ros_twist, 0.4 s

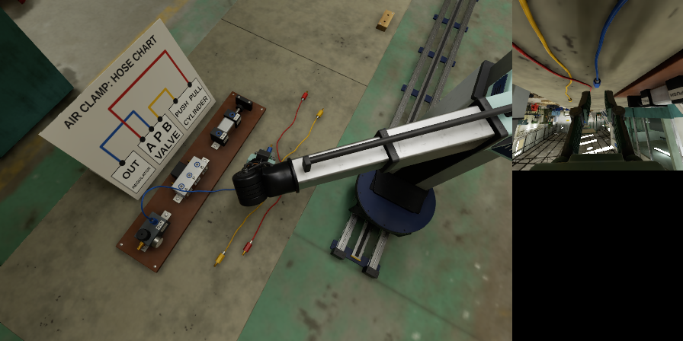R 448 -634 53, -70 -14 -71, 19 -98 0, 24. Base. Camera 773 -520 793, -34 -14 -93, -49 87 4

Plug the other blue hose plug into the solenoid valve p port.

twist: {linear: {x: -0.057, y: -0.011, z: -0.062}, angular: {x: 0.00, y: 0.00, z: -0.13}}
gripper: {position: 0.024}
cmd_vel: {linear: {x: 0.000, y: 0.000}, angular: {z: 0.000}}
